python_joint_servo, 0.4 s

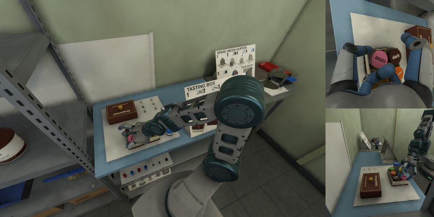R joints 80 -114 2 139 -2 1 87, 435 85 64, 48 39 -78, 62 -78 0, 60, tips 0 -39 157, 83 0 158, 0 40 158, 24 0 98. Torso joints 576. Base. Camera 27 125 672, 62 -33 -71, -47 -88 1
arm.servo_j([1.390, -1.995, 0.033, 2.422, -0.040, 0.009, 1.517])
arm.gripper.move(0.060)
arm.move_thumb(0.000, -0.039, 0.157)
arm.move_index(0.083, 0.000, 0.158)
arm.move_middle(0.000, 0.040, 0.158)
arm.move_ring(0.024, 0.000, 0.098)
torso.move(0.576)
base.move(0.000, 0.000, 0.000)

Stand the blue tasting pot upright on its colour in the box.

arm.servo_j([1.390, -1.993, 0.020, 2.418, -0.041, 0.027, 1.516])
arm.gripper.move(0.059)
arm.move_index(0.082, 0.000, 0.157)
arm.move_middle(0.000, 0.038, 0.157)
arm.move_ring(0.024, 0.000, 0.099)
